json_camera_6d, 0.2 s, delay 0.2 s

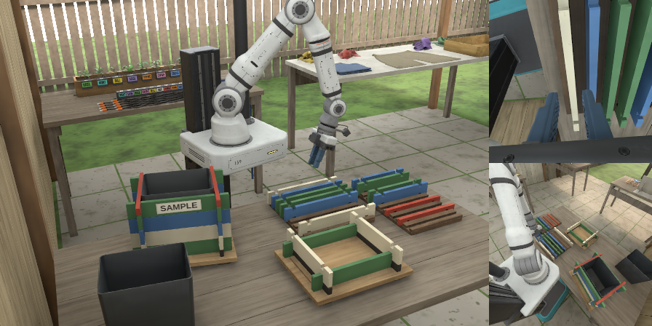R 262 0 1763, -30 92 26, 39 37 -84, 24. Base. Camera 880, -3 -91 -41
{"arm": {"position": [0.262, 0.000, 1.763], "rotation": [0.870, 0.153, 0.469, 0.390, 0.369, -0.844], "gripper": 0.024}, "base": [0.000, 0.000, 0.000]}

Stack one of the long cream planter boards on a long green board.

{"arm": {"position": [0.233, 0.062, 1.776], "rotation": [0.870, 0.152, 0.468, 0.390, 0.368, -0.844], "gripper": 0.024}, "base": [0.000, 0.000, 0.000]}
